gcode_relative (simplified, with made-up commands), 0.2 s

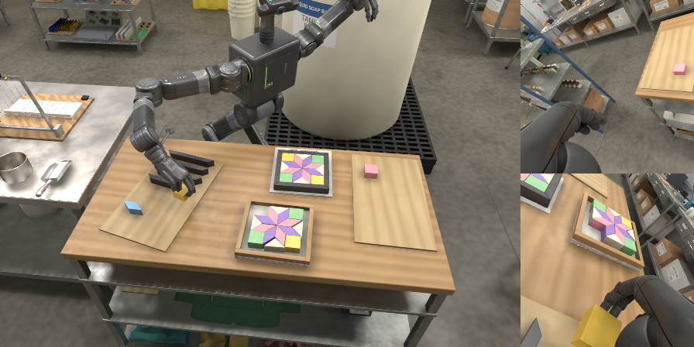R 288 -656 102, 0 0 -100, 95 31 0, 45, tips 15 18 124, 24 78 125, 7 78 125, -10 42 57, -22 42 52. L 264 288 452, 0 0 -100, -100 0 0, 96, tips 15 12 123, 21 -106 124, 4 -106 125, -13 -107 122, -28 -104 102. Base. Camera 1205 -1106 1100, -54 49 -69, 67 74 -1

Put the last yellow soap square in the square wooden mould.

T1 G91 G1 X24.5 Y19.2 Z1.8 A-0.1 B0.1 C-8.2 S29.8
T1 M100 (little) -0.6 0.3 -1.2
T2 G91 G1 X0.1 Y0.3 Z-0.1
